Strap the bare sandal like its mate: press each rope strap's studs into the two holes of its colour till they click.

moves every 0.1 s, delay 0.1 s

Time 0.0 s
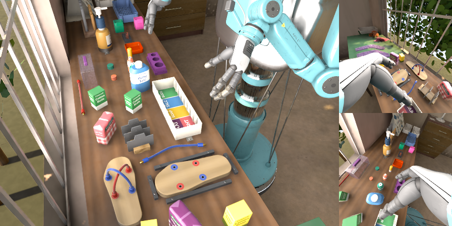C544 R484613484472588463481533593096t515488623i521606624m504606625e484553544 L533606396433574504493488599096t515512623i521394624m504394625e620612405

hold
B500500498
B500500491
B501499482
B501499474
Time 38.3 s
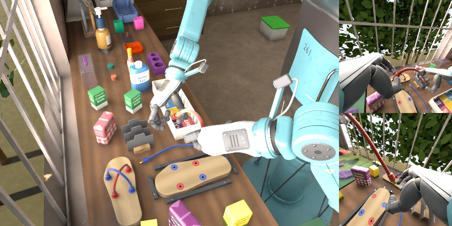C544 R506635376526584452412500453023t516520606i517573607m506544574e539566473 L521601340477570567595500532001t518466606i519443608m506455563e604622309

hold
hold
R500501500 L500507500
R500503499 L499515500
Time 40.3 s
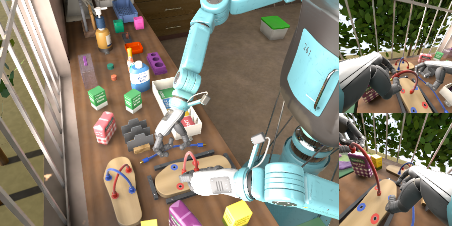C544 R509657369526584452412500453023t516520606i517573607m506544574e541584464 L520637341477570567595500532001t516465605i519443608m506455563e621632318

L500501501
hold
L500500500
hold
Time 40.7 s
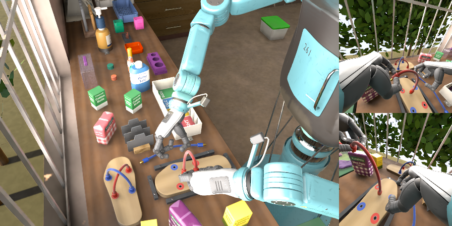C544 R508658369526584452412500452023t516520606i517573607m506544574e541584463 L520638341477570567595500532001t516465605i519443608m506455563e621633318

hold
hold
hold
R507509493496500502500t501505500i500495500
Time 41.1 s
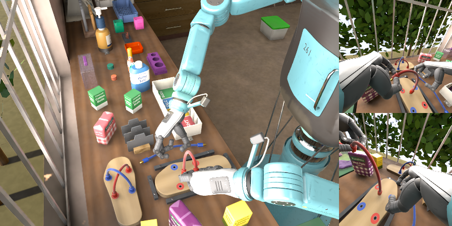C544 R509658369526584452412500452023t516520606i517573607m506544574e541584463 L520638341477570567595500532001t516465605i519443608m506455563e621632318

R513518485492501504500
R513522483491501504500
R510519484491501504500t500502500i500495500
R508515486493501503500t500502500i501495500
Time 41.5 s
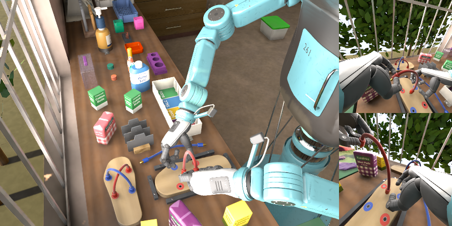C544 R513665363522580444412491453016t517525606i517569607m506544574e546598463 L520638341477570567595500532001t516465605i519443608m506455563e621632318

R505511490495501502500
R502506495t500503500i500495500e511515497
R500503498t500503500i500495500
R500500499499500500500t500503500i500495500 Lt504484493
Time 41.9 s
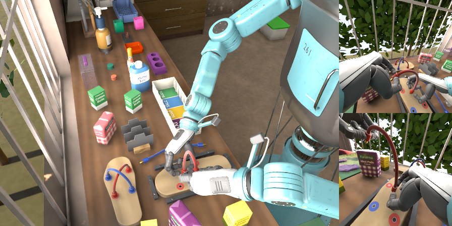C544 R515669359520577439412486454010t517528606i518563608m506544574e553608461 L520638341477570567595500532001t516465605i519443608m506455563e621632318

Rt501503500i501495500
Rt501503500i501495500
R500499501t500504500i500495500
Rt500501500i500499500
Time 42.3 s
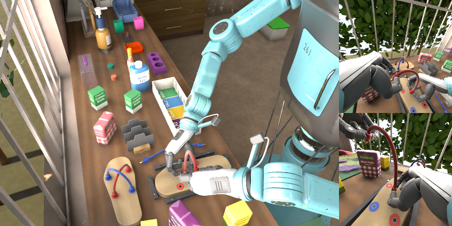C544 R515669359520576438412486454004t518532607i519557608m506544574e553609461 L520638341477570567595500532001t517465606i519443608m506455563e621632318

Rt500506497i501494496m500500499
Rt502513492i503488491m500500497 L500503500500499500500
R500499500t502518489i504483488 L500506501501497500500
R500498500t502517490m500500497 L499509503502493501500
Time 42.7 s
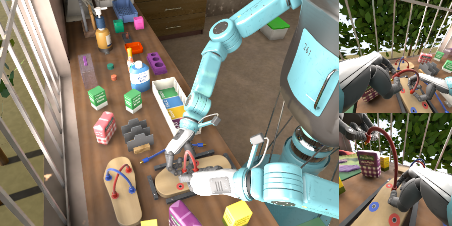C544 R515669359520576438412486454002t518533606i518557608m506544572e553609461 L520638341477570567595500533001t517465606i519444608m506455563e621633318

R499496501t502519489i504481488m500500497 L497508505502490501500
R497496503500501499500m500500497 L496506508503487502500
R496496505m500500497 L495504510504485503500
R494495507500501498500 L494503511505483503500e507510532
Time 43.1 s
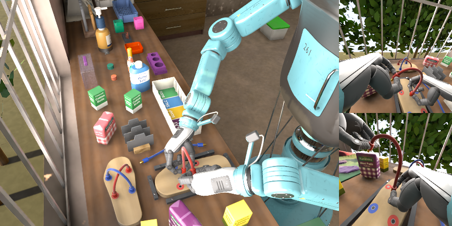C544 R514667360520576438412486455002t518533607i519557609m506544569e553608462 L518641343464567565588501547001t517465606i519444608m506455563e624636326

R492493509500501497500m500500497 L494501511505483503500e506508529
R490493512499501496500 L494501511504483503500e505506528
R488494514499502495500m500500497 L494503510504483503500e505505528
R487494515499502494500 L495510509504484503500e506504527
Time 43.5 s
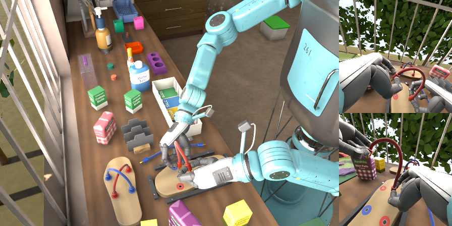C544 R510664364522575437410490457002t518533607i519557609m506544566e550604465 L515642348446561558573500568001t517465606i519444608m506455563e627640338

R487495515499502495500 L496519506503486502500e509503524
R487496514500502496500m500501498 L498530504503488502500e511501517
R489497512500501496500 L500539503502490502500e512501510
R492497510500501496500 L500541501501492502500e509500506
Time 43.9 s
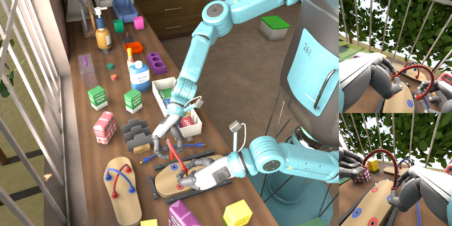C544 R505662370526572436409496459002t518533607i519557609m506544563e545595467 L513651350433556549559499581001t518466606i519444608m506455563e630641348

R493497508500501497500 L500537500501494502500e505500504
R495498506500501498500 L501527500501495501500e503500504
R497499504 L501518500e501500504
L500508500500499500500e500500502
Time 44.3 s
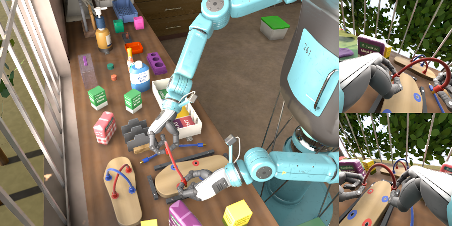C544 R502661374528571435408500461002t518533607i519557609m506545562e542588465 L513665350428554544552499586001t518466606i519444608m506455563e633641350

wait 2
L500500500
hold
L499500500
L495500503501499500500e495500500
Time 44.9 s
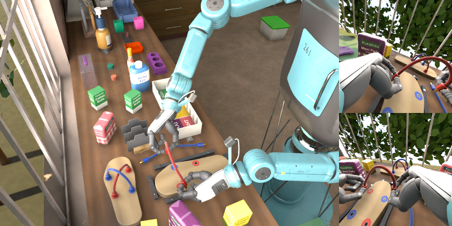C544 R502661374528571435408500461002t518533607i519557609m506545562e542588465 L513666350428554544551499586001t518466606i519444608m506455563e633641351

L492501506e492500501
L491502506501500500500e491500501
L492503505501500500500e492500500
L495503504e494500498
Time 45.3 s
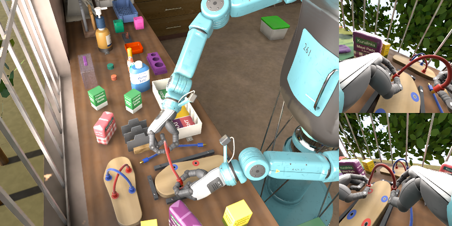C544 R502661374528571435408500461002t518533607i519557609m506545562e542588465 L510667352427553544551498586001t518466606i519444608m506455563e630641351

L498503502e497500496
L499504500e498500495
L499505500e499500495
L500505500e499500495
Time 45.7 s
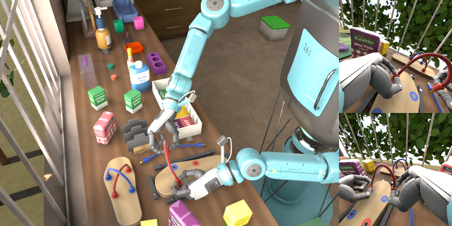C544 R502661374528571435408500461002t518533607i519557609m506545562e542588465 L509669353427553544550497586001t518466606i519444608m506455563e629641349

L501505500e500499495
Le500499497
L500503501
hold
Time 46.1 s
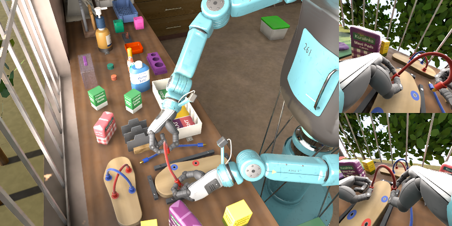C544 R502661374528571435408500461002t518533607i519557609m506545562e542588465 L509670352427553544550498586001t518466606i519444608m506455563e628641347

hold
L500503501t502488495i503516488
Lt502491497i503513490e500500498
Lt502493499i502512492e500500495
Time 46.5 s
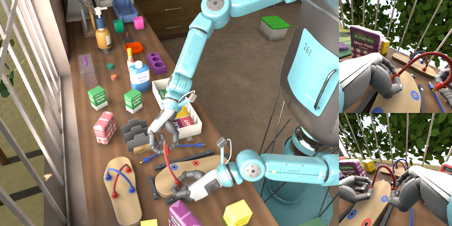C544 R502661374528571435408500461002t518533607i519557609m506545562e542588465 L509670352427553544550498586001t519466606i519444608m506455563e628641347

L501504501500499500500t501495499i502510493e500500495
L503503500i502509494e502500494
L504502499500500500500t500495498i501508495e503500493
L506503498t500496498e505500492
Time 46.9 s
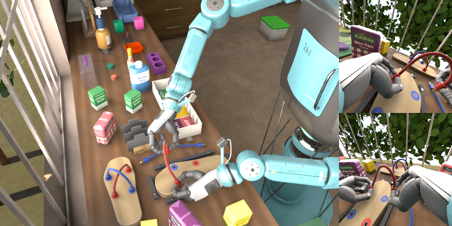C544 R502661374528571435408500461002t518533607i519557609m506545562e542588465 L509670352427552543550498587002t519467607i519444608m506455563e628641345

L506503497i501507496e505499492
L506504497e504499492
L506504497e504499493
L505504498t498496499i501506496e504499495
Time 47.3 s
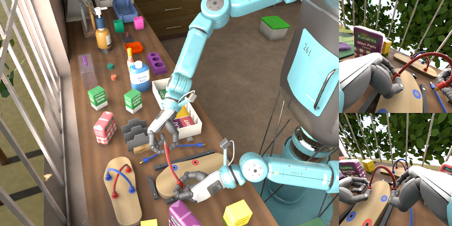C544 R502661374528571435408500461002t518533607i519557609m506545562e542588465 L511670351427552544550498587002t520467607i518443608m506455563e629640341

hold
hold
hold
L502503499
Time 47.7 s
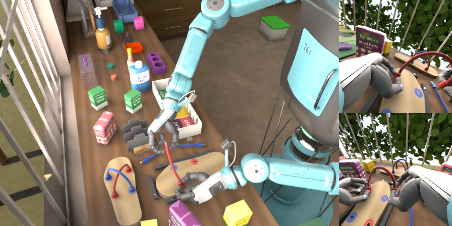C544 R502661374528571435408500461002t518533607i519557609m506545562e542588465 L511670351427552544550498587003t519467607i519444608m506455563e630640340

L503503499500500500500i501506497e502500497
Le502500495
Rt501518489i504481486 L503502500e501499495
Le501499497
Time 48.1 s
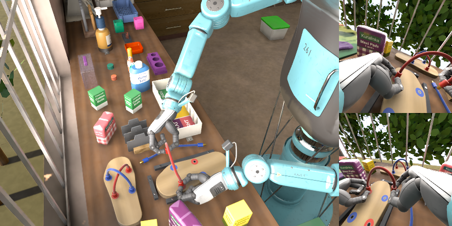C544 R502661374528571435408500461002t518533607i519557609m506545562e542588465 L512671351427552544550498587002t519467607i519444608m506455563e631640339

hold
hold
hold
hold
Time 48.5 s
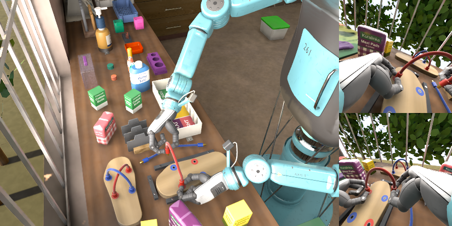C544 R502661374528571435408500461002t518533607i519556609m506545562e542588465 L513671351427552544550498587002t518467607i519444607m506455563e631640338

L500502500t500491495i502508495m500500501
L499506500t501485491i503513491m500500502
L499508500t501482489i503515489m500500501
L500508500t501485492i502512494
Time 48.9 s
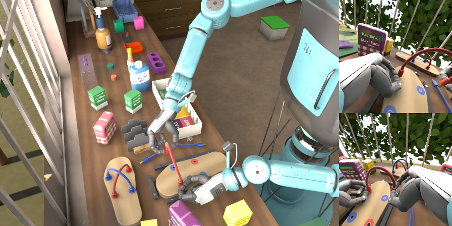C544 R502661374528571435408500461002t518533607i519556609m506545562e542588465 L512672351427552544550498586000t519461603i520450604m506455564e631640338

L500510500t501486493m500500499
L500512499i502512493
L500513500t501484491i503513492
hold
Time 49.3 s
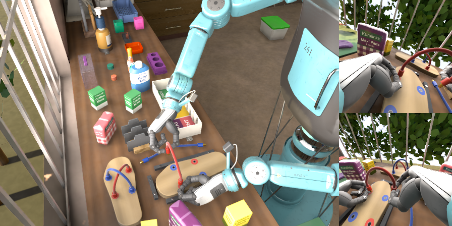C544 R503661374528571435408500461002t518533607i519556609m506545562e542588465 L512672351426551544550499586000t519461604i520451605m506455563e631640339

L500512500
L501511500i503514491
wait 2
L501510500
hold
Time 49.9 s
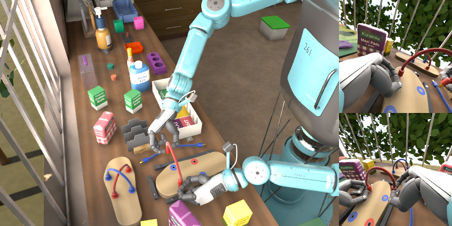C544 R502661374528571435408500461002t518533607i519556609m506545562e542588465 L512672351426551544550499586000t519461605i520451605m506456563e631640339

Lt501483490
hold
Li503514490
L501508500t501485491i503512492
L502502500500499500500t499494498i500501498m500500504e502500497
L503498499t498507501i498487501m500501505e503499494
L505497497t498514502i497481502m500501506e505499495
L505496497499501498500t498516502e503498493
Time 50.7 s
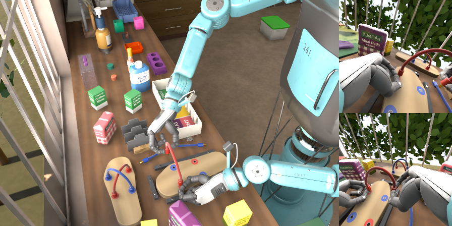C544 R502661374528571435408500461002t518533607i519556609m506545562e542588465 L513672351426552543550499587000t519461605i519448605m506456566e631640338

L502495499496501494500e496497489
L500494500493501489500t500503500m500500505
L500493501491501487500
L500493501491501487500
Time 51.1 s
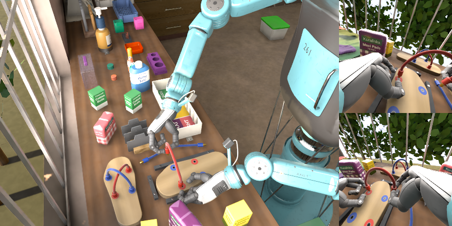C544 R502661374528571435408500461002t518533607i519556609m506545562e542588465 L514670350431560540550499586016t517476607i517432608m506457571e630639333

L500493501492501487500
L500495501494501490500
hold
hold
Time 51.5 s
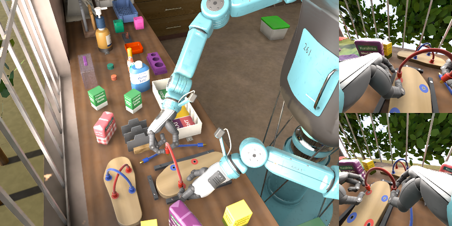C544 R502661374528571435408500461002t518533607i519556609m506545562e542588465 L515668350444576533551500586015t517475606i517432608m506457574e624638331

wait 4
L499500500
hold
hold
hold
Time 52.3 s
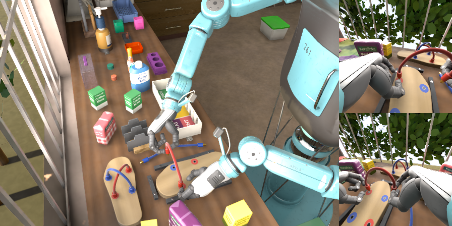C544 R502661374528571435408500461002t518533607i519556609m506545562e542588465 L515668350444576533552500586015t517475606i517432608m506457574e623638331

L496501500502500500500
L492502500505500500500
L492501500505500500500
L495501501504500500500
L497500501
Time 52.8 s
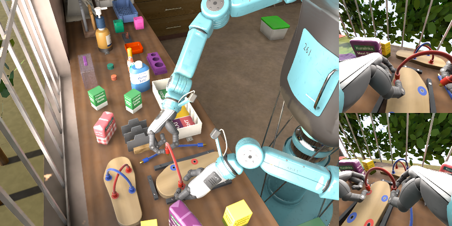C544 R502661374528571435408500461002t518533607i519556609m506545562e542588465 L512668350444574537552496586015t517475606i517432608m506457574e621637331

hold
hold
hold
Lt500495500i501505500
L500499500501500501500
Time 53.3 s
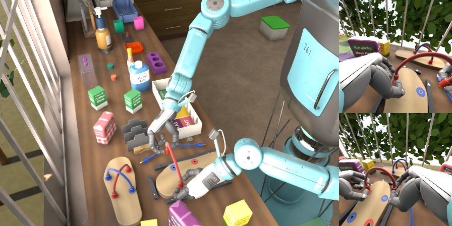C544 R502661374528571435408500461002t518533607i519556609m506545562e542588465 L511668350444574538552495585015t517475606i517432608m506457574e621637331

Li500505500
L500499500500500500500t500498500i500505500
L500500500i500505500
Lt500498500i501505500
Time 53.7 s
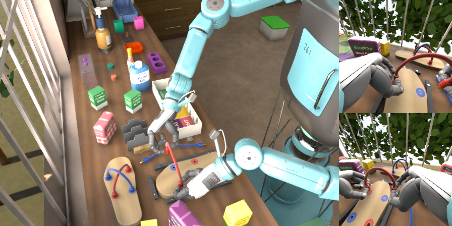C544 R502661374528571435408500461002t518533607i519556609m506545562e542588465 L511668350444573539552494585007t517470606i518438608m506457574e621637331

Lt500497500i501505500
Lt500496500i500505500
L500499500t500498498i500503498
L501497501499500500500t501491495i502509494m500500497
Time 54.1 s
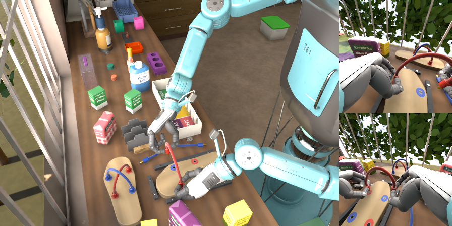C544 R502661374528571435408500461002t518533607i519556609m506545562e542588465 L511668350444573539552494585003t517468607i518442609m507457574e621637331

L504496502494500500500t502484491i503515489
L506497502489500501500t503483490i504517488m500500497e502501502
L504498501491500501500t502481490i503519488m500500497
Lm500500497
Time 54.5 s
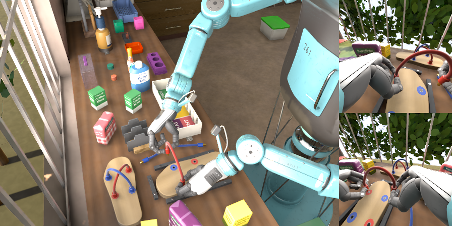C544 R502661374528571435408500461002t518533607i519556609m506545562e542588465 L513667351443576531552504585002t518467606i519442608m507457571e622638332

Lm500500497
Lt502481489m500500497
hold
L500499501502500501500t502481488i504518486m500500497
L500498501503500502500
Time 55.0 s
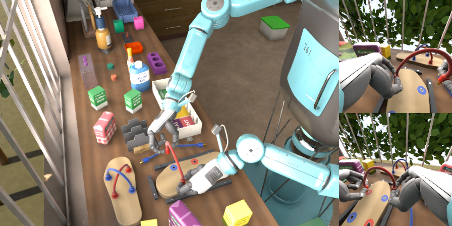C544 R502661374528571435408500461002t518533607i519556609m506545562e542588465 L513666351443577530552505585002t518467607i519443609m507457567e622638332

L500500501504500503500
L500502501503500503500m500499498
L500504501502500502500
L500503500
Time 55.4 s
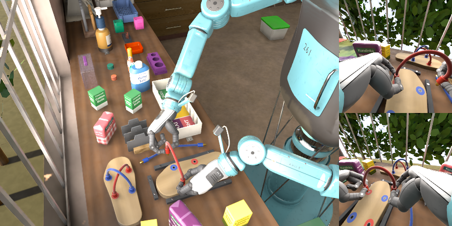C544 R502661374528571435408500461002t518533607i519556609m506545562e542588465 L513666351441573534552503586002t519467607i518443609m507456564e623638332

L500504500
L500506500
L500507500
L500508500
